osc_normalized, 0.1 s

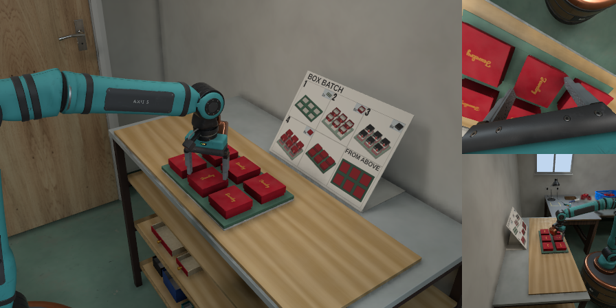R 661 126 78, 0 0 -100, -81 59 0, 98. Camera 348 -932 780, 30 81 -50, 94 -34 0

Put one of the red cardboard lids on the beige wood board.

[0.002, -0.002, -0.001, 0.000, 0.003, -0.119, -0.78]
